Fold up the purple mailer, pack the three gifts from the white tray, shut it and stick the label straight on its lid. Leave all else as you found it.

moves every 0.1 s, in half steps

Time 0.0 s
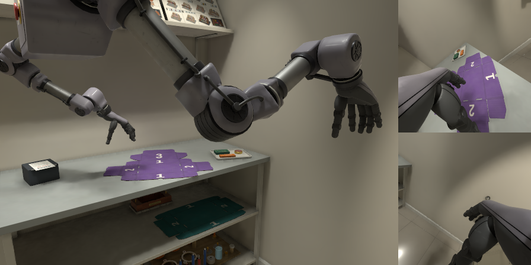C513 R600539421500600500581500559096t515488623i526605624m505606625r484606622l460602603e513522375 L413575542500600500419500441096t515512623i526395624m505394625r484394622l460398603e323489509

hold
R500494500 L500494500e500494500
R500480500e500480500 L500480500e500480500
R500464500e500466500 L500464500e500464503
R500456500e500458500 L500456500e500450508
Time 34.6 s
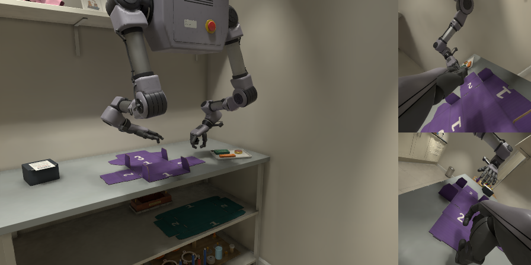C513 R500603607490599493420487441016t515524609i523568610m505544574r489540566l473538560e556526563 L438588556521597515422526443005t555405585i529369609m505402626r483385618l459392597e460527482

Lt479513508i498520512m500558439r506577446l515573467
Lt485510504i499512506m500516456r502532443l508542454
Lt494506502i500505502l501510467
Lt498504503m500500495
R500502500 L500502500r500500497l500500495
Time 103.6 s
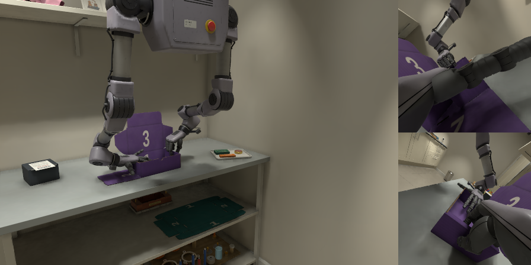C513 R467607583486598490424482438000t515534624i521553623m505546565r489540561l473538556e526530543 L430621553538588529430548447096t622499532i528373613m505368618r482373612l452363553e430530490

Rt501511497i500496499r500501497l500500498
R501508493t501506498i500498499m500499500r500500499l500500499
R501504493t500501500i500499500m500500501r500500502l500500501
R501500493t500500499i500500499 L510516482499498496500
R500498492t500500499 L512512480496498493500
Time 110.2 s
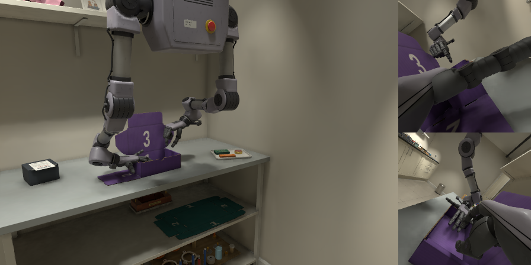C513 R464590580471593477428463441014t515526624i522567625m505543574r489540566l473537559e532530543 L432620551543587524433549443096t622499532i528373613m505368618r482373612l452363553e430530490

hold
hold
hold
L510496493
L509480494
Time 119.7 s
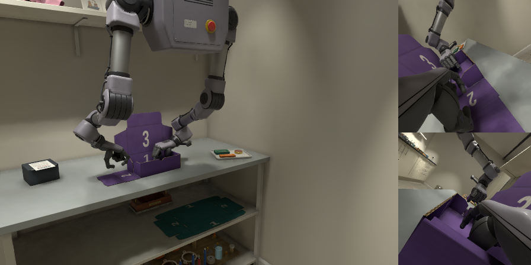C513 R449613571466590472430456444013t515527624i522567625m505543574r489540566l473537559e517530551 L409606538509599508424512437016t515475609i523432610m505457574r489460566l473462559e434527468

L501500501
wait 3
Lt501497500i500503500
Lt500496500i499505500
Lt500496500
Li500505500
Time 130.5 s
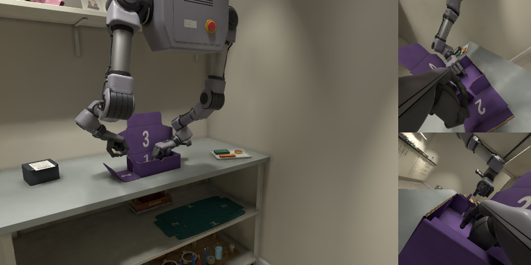C513 R449613571466590472430456444013t515527624i522567625m505543574r489540566l473537559e517530551 L411594540509599508424512437000t516459608i521446610m505457569r489459561l473462555e436527465

L517486514t501498499i500503498m500500504r500500504l500500503
L506494506t501494497i500506496m500500497r500499498l500500498
Lt501492497i500507496r500500497
R500500500500500500500 L500500500t500496499i500503499m500500497r500500497l500500498
Lt500499500i500502500m500500497r500500497l500500498
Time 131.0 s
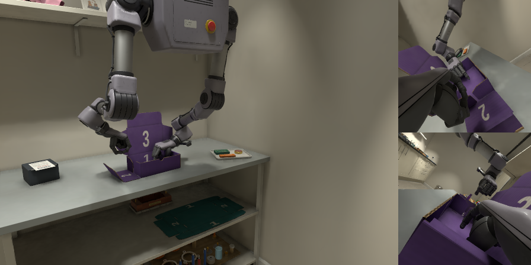C513 R449612571466590472430456444016t514524624i522567625m505543574r489540566l473537559e517530550 L413592542509599508424512437000t516457608i521448609m505457570r489459562l473462556e439527467

Li500502499m500500497l500500498
Rt497484500 Lm500499498r500499498l500499498
Rt498485501 Ll500499499
Rt498486501 Lr500499500
R506512503t498487501 L508496509m500500501r500500501l500500501
R508520506501500501500t498488501 L518492516
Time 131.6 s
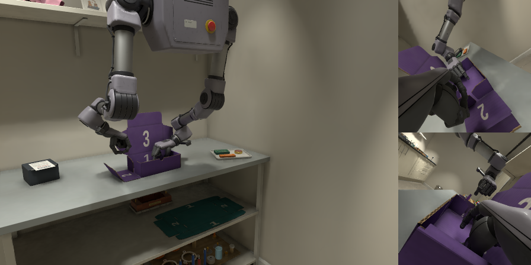C513 R449612571466590472430456444017t514523625i522567625m505543574r489540566l473537559e516530550 L413591542509599508424512437000t515458608i521448609m505456567r488458560l473461554e439527467

R510522504t498488501 L508498509
Rt497485501 L485512487
L476514478
R501514496
Rt497480502
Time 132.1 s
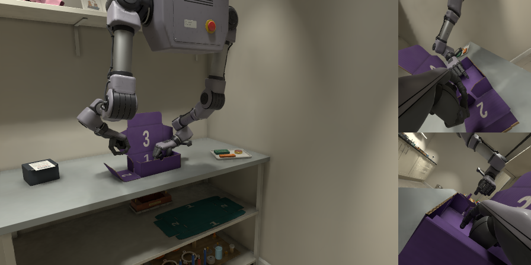C513 R450613572466590473430456443011t515529623i522567625m505543574r489540566l473537559e517530552 L412593542509599508424512437000t515458608i521448609m505456568r488458560l473461555e438527466

hold
Rt496479502 L499500499
Rt496478502 Lt500500501i500499502
Lt500510510i501486513m500500501r500501501
Rt496477502 Lt497531517i503465518m500501504r500501502l500500501
Lt500546513i504457511m500501505r500501504l500501503
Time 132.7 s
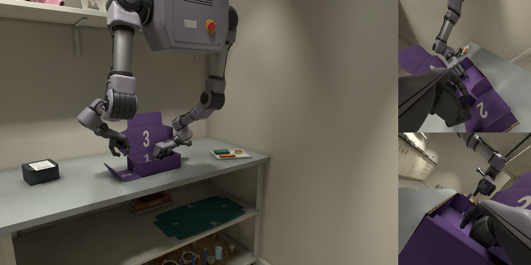C513 R450613572466590473430456443011t516529623i522567625m505543574r489540566l473537559e517530552 L412593542509599508424512437012t514470619i523431624m505456569r489459561l473461555e438527466

Rt496476501 Lt501539505i503466501m500500505r500501504l500501504
Lt502524498r500500503
Rt496476501 Lt501510498i501493498r500500502l500500502
Rt496476502 Lt500504499
hold
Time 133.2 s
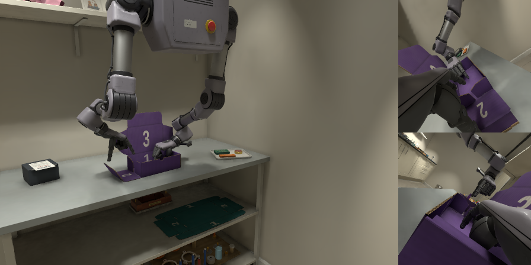C513 R450613572466590472430456443012t515528623i522567625m505543574r489540566l473537559e517530552 L412593542509599508424512437070t515511623i526396625m505456574r489460566l473462560e438527466

L501498499t500497501i500504501
Rt496476502 L497480497t500493501i499508501
L492462491t500490501i499510501
L475462474503500494500t500489500i499510500
Rt496475502 L458474457507500490500t500490500i499510500
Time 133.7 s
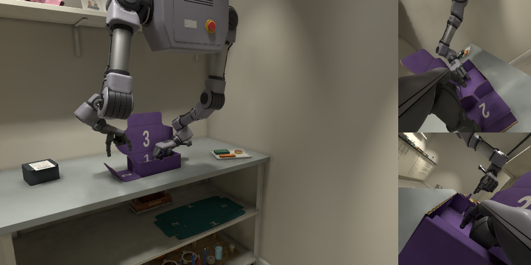C513 R450613572466590472430456444012t515528623i522567625m505543574r489540566l473537559e517530552 L410586539510599509424514437054t515501625i525407626m505456574r489460566l473462560e433525461

L440488441510500487500t500490500i499510500
L433502434513500485500t500490500i499510500
Rt496475502 L437522438513500485500t500489500i499511500
L448542450513500485500t500490500i499511500
L472562471510498487500t499491500
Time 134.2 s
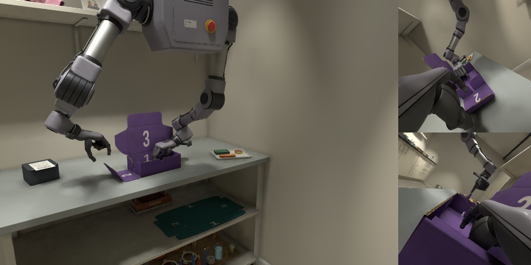C513 R450613572466590472430456444012t516527623i522567625m505543574r489540566l473537559e517530551 L394589524523595519426530439029t515485625i523424626m505456574r489460566l473462560e409514448

Rt496475502 L490578490506498492500t500492500i500505500
L504586501504500493500t500502500i500504500
Rt496475502 L506584503504500496500t500497499i499509498m500500498r500500498l500500499
L504554501501500499500t500498500i500501500m500501500r500500499l500501500
Rt495475502 L501518499t500498500i500501500m500500501r500500501l500501500
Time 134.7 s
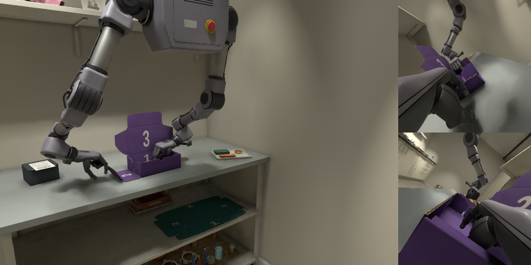C513 R450613572466590473430456443012t516528624i522567625m505543574r489540566l473537559e517530551 L394609524529593525429538441018t515479624i522434625m505457573r489460565l473462559e410521464

Lt501494499i500504499m500500499r500500499l500500499
Lt500498500i500499500m500499500r500500501l500499500
Rt495474501
Lm500500501r500500501l500500501
Rt495473500
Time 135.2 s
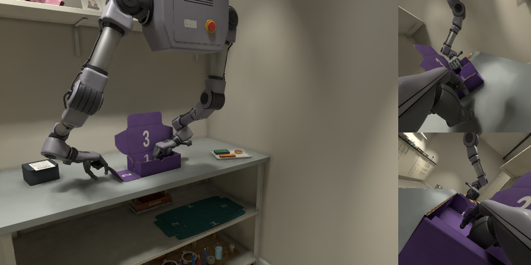C513 R450613572466590472430456443011t516529625i522567625m505543574r489540566l473537559e517530551 L394609524528593524429537440017t515476624i522432625m505456574r489460566l473462560e410522464

L500498497i500499500
hold
Rt495473501
hold
Rt495473501
L499488501
L499462504501500499500
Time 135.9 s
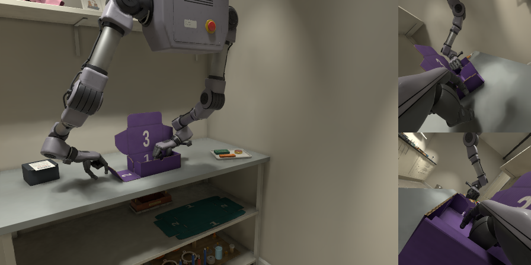C513 R450613572466590472430456444012t515528624i522567625m505543574r489540566l473537559e517530551 L393608524528593524429537440018t515476624i522431625m505456574r489460566l473462560e410521463

L506448509503500497500
L520456517503500494500
Rt495473501 L529474524503500494500
L531496529504500496500
L525514526504500496500
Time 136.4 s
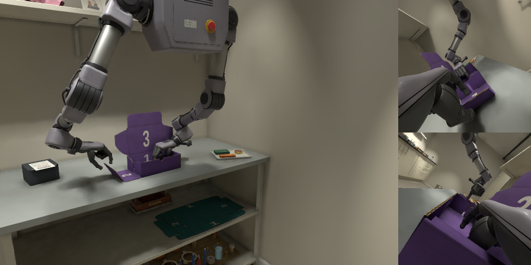C513 R450613572466590472430456444012t515527624i522567625m505543574r489540566l473537559e517530551 L399599529531591526430541441018t515476624i522431625m505456574r489460566l473462560e412520459

L518524521
L513528519
L508528517
L506522511
L504510507
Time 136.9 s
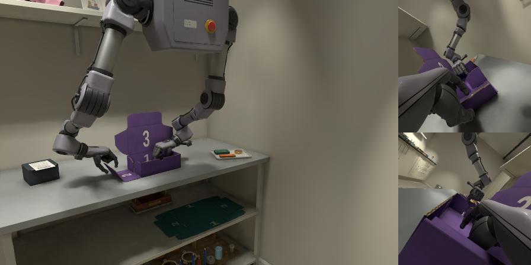C513 R450613572466590472430456444012t515527624i522567625m505543574r489540566l473537559e517530551 L402606534533590528431543442018t515476624i522431625m505456574r489460566l473462560e415524467

L501502501
hold
hold
Lt500497500i500502500
Lt500495500i500504500
Rt495472501 Lt500495500i500504500
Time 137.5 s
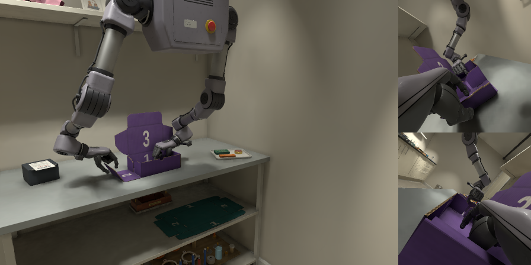C513 R450613572466590472430456444012t515527624i522567625m505543574r489540566l473537559e517530551 L402606534532591527431542442013t515473624i522434625m505456574r489460566l473462560e415524467

Lt500495500i500504500
Lt500496500i500504500
Lt500496500i500504500
Lt500496500i500505500
Lt500496500i500505500
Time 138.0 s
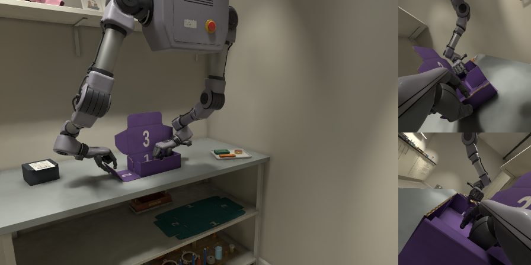C513 R450613572466590472430456444013t515527624i522567625m505543574r489540566l473537559e517530551 L402606534532591527431542442003t515466624i522440626m505456574r489460566l473462560e415524467

Lt500496500i500505500
Lt500495500i500505500
Lt500495500i500505500
Lt500495500i500505500
Lt500498499i500504499
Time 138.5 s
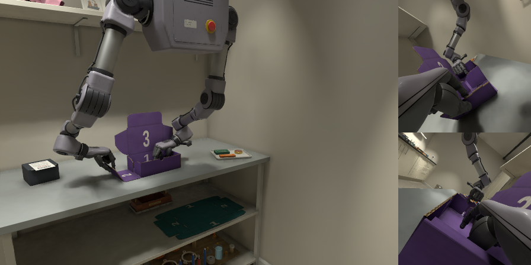C513 R450613572466590472430456444013t515527624i522567625m505543574r489540566l473537559e517530551 L402606534532591527431542442000t515461625i521446626m505456574r489460566l473462560e415524467

Lt500492497i499508496m500500498r500500498l500500499
Lt501485494i499514493m500500497r500500497l500500497
Lt502483493i499515492m500500497r500500497
Li499515493m500500497r500500497l500500497
Rt496473501 Lm500500497r500500497l500500498
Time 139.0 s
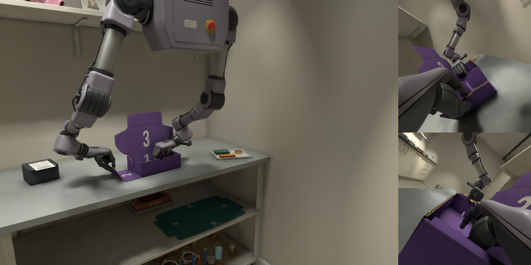C513 R450613572466590472430456444013t515527624i522567625m505543574r489540566l473537559e517530551 L402606534532591527431542442000t515460624i521447625m505456570r489460562l473462556e415524467

Lm500500497r500500497l500500498
Li499516493m500500497r500500497l500500498
hold
L503494500497502503500m500500497r500499497l500499498
Rt495473501 L508480506491502508500
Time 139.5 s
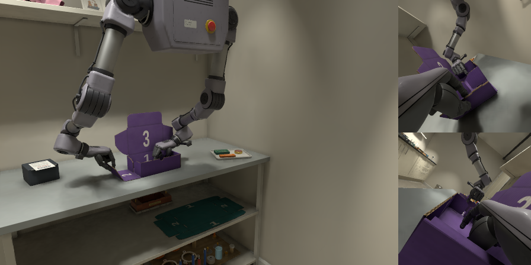C513 R450613572466590472430456444013t516527624i522567625m505543574r489540566l473537559e517530551 L402605534531592526430540441000t515460624i521447625m505456566r488459557l473462553e416524467

L517468512489500514500m500500497l500499498
L522460517487500515500m500499498r500499499
L527454522486500517500
L528456523486500517500m500499499r500498499l500499499
L528460523488500517500
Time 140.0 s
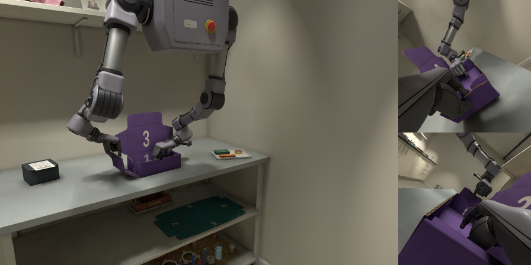C513 R450613572466590472430456444013t515527624i522567625m505543574r489540566l473537559e517530551 L408594539517598514425521437000t515459624i521447625m505455563r488457556l472461551e427525462

L529464524489500514500
L529468524491500511500
L527474522494502506500
L524480519497502503500
L522484520
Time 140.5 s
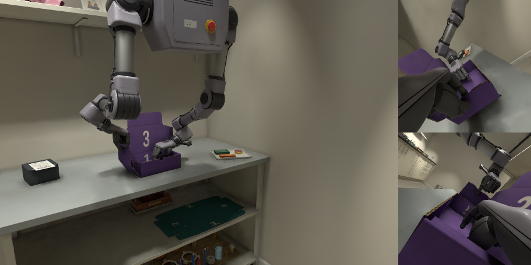C513 R450613572466590472430456444013t515527624i522567625m505543574r489540566l473537559e517530551 L415587545509599508424512436000t515459624i521447625m505455563r488457556l472460551e440528468

L521486516
hold
L494500494
L475512480500500497500
L469516474501500496500
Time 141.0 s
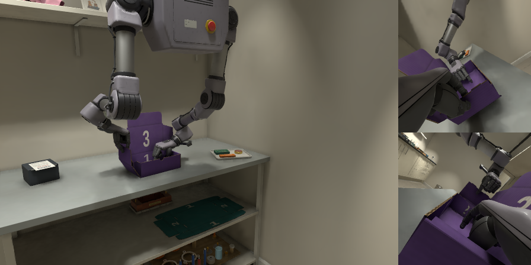C513 R450613572466590472430456444013t515527624i522567625m505543574r489540566l473537559e517530551 L414588544510599508424513436000t515459623i521447625m505455563r488457556l472460551e441528468

L482508484
L496502496
hold
hold
L497500497t502488496i499515494
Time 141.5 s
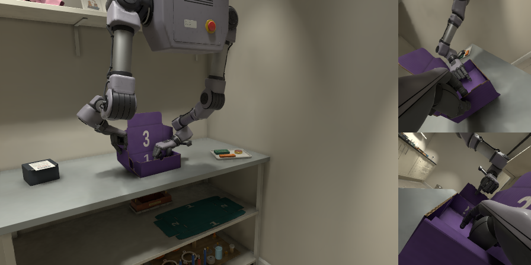C513 R450613572466590472430456444013t515527624i522567625m505543574r489540566l473537559e517530551 L413589543511599509424514436000t515459623i521447625m505455563r488457556l472460551e437527466

Lt501495499i500506498
L496496496t500500499i500499500
L494488494t500500499
L492470491
L489458489t500501500i500500499
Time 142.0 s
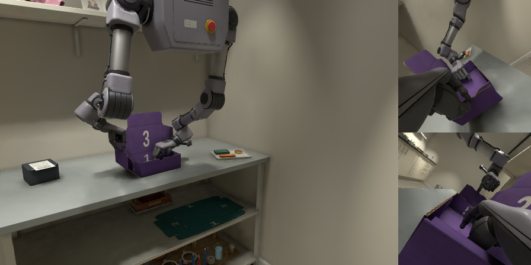C513 R450613572466590472430456444013t515527624i522567625m505543574r489540566l473537559e517530551 L411584542511599509424514437000t515461623i521445626m505455563r488457556l472460551e435526463

L475464474503500497500t500502500i500498499
L459480458507500493500t500507501i501493500m500501504r500502504l500501503
L444504443510500487500t500510501i501490501m500502507r500503506l500501504
L436524437513500485500t500512501i501489501m500502508r500503507l500501505
L438540440513500485500t500509500i501492500m500500506r500501506l500501505
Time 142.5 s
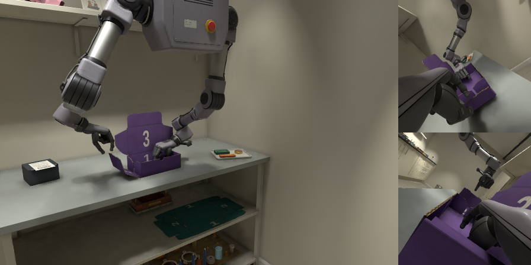C513 R450613572466590472430456444012t515527624i522567625m505543574r489540566l473537559e517530551 L398584529520597516425526438012t515473624i522434626m505457570r489460562l473462556e414516448

L448556450511500486500m500500504r500500504l500501504
L475572474509498489500
L492584491507500493500m500500502r500500501
L504588501504500496500r500500501l500500501
Rt496473500 L504582501501500496500
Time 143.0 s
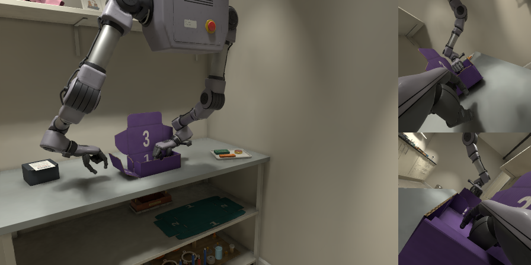C513 R450613572466590472430456444013t515527624i522567625m505543574r489540566l473537559e517530551 L393605524528593524429537440017t515476624i522431625m505457574r489460566l473462559e410519459

L504550501
L501516499500500500500
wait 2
Rt496475502
Rt496476502
hold
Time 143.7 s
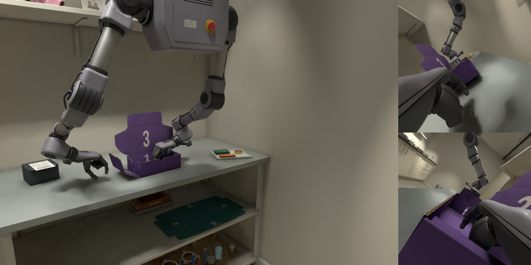C513 R450613572466590472430456444013t515527623i522567625m505543574r489540566l473537559e517530551 L393609524529593524429537440017t515476624i522431625m505457574r489460566l473462560e410522465

Rt496476502
Rt496477502
hold
L507502504
L534508529504500496500
L562510552507500490500
L563494553506500492500
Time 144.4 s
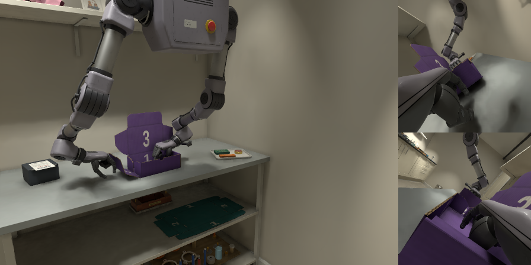C513 R450613572466590472430456443012t515528623i522567625m505543574r489540566l473537559e517530551 L402610532533591527431542442017t515476624i522431625m505457574r489460566l473462560e414524468

L548476537504500496500
L536470526504500496500
L534474526504500493500
Rt496475502 L532478527506500492500i500498501
L532482527507500493500i500496501
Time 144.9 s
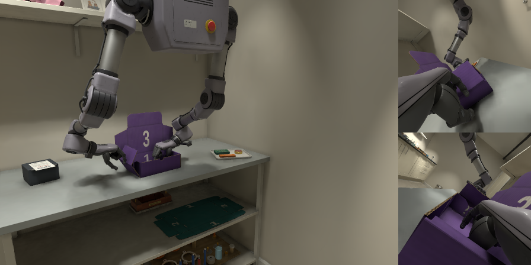C513 R450613572466590472430456443012t516528624i522567625m505543574r489540566l473537559e517530551 L411602540537588531433548444016t515476624i522434625m505457574r489460566l473462560e421525467

L531486526507500493500i500495501
L531486523506500492500i500495501
L524484519507500490500
L520482514507500490500i500496501
Rt495474501 L524486519506500494500
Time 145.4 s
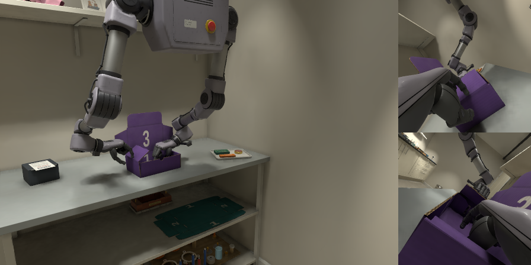C513 R450613572466590472430456443012t516528624i522567625m505543574r489540566l473537559e517530551 L418598545543582536437557447018t515476624i523430626m505457574r489460566l473462560e424527468

L531494523501500499500
L534504526497500503500
L528510523493500507500
L518508516
Rt495474501 Li500501500
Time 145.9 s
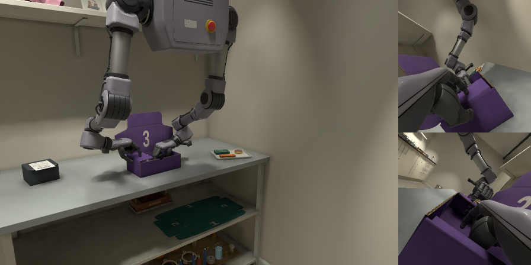C513 R450613572466590472430456443012t515528624i522567625m505543574r489540566l473537559e517530551 L425598551541585534435553446018t515476624i523428626m505457574r489460566l473462560e431528472

hold
hold
Rt496473501 Li500502499
L503506497499500504500t500498500i500503499
L506514492494500508500t500496500
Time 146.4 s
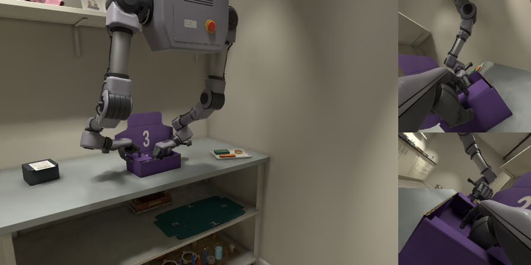C513 R450613572466590472430456443012t516528624i522567625m505543574r489540566l473537559e517530551 L425599551539586533434552445017t515475624i523430625m505457574r489460566l473462560e432528472

L507518490493500507500i500501500
Rt495473501 L503516492t501495499i500507498m500500499r500500499l500500499
L499516493499500501500i499508498m500500498r500500498l500500498
L497516494t501496499i499509498m500500497r500500497
L499514496i499507499m500500497l500500498
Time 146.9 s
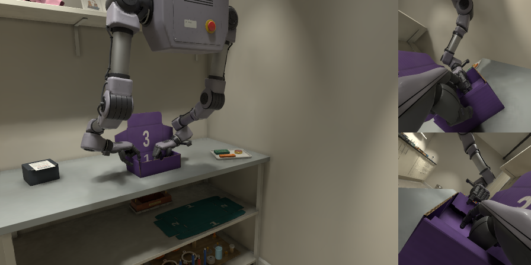C513 R450613572466590472430456444012t516528624i522567625m505543574r489540566l473537559e517530551 L425603549537587531433549444010t515471623i522433625m505457572r489460564l473462558e433528473

L499512496i500505500
L500512494t500499500i500505499
L500514494t500498500i500507499m500500499r500499499
L499514496t500497499i499507498l500499499
Rt494472500 L499514496t500494499i499509498m500500498r500499498
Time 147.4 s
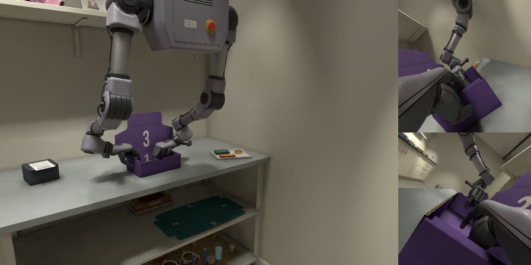C513 R450613572466590472430456444012t515528624i522567625m505543574r489540566l473537559e517530551 L425605549538587531433549444007t516467623i522434625m505456569r489459562l473462556e432529474

L499512496t500494499i499510498l500499498
Lt500494498i499511497m500500499
Rt495473501 Lt501493498i499513496m500501499r500500499
Lt501492498i499514496m500501498r500500499l500500499
Lt501492498i499515496r500500498
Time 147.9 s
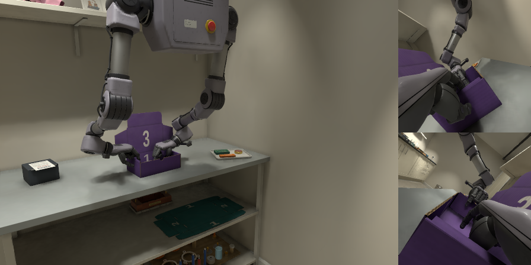C513 R450613572466590472430456444013t515527623i522567625m505543574r489540566l473537559e517530551 L425606549537587532433549444003t516464622i522436625m505455567r488459560l473461554e432529474

Lt501491497i499516495l500500499
Lt501490497i499517494m500500498
Lt501489496i498518493r500499499l500499499
Rt496474502 L501510496493500507500t501488496i498519493m500500498r500499499l500499499
L503510497487500515500m500500498r500499498l500499498
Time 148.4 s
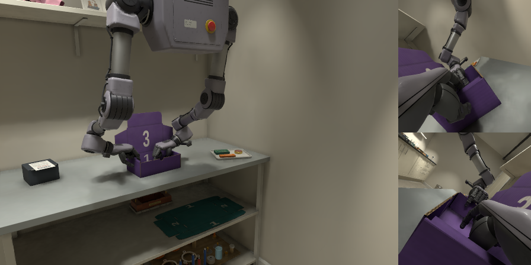C513 R450613572466590472430456444013t515527623i522567625m505543574r489540566l473537559e517530551 L425606549534589529431545443002t515463622i522437625m505455565r488458558l472460553e433529474

L506512500481500521500t502490497i499517494m500500498
L507514501480500522500
L507518501481500521500t501491497i499514495r500500499
Rt495474501 L507520501483500520500
L507524501484500518500t501490497i499511496m500501501
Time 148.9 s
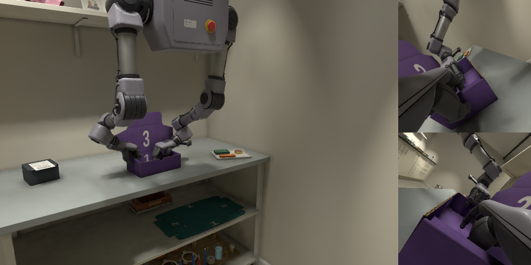C513 R450613572466590472430456443013t515527624i522567625m505543574r489540566l473537559e517530551 L425606549516598515425522437000t515462622i521443623m505454561r488457556l472460551e444529476

L508526503484500515500
L508526503487502513500
L507528501489500511500t501491497
L507528501490500507500
Rt495475501 L506526500494500503500
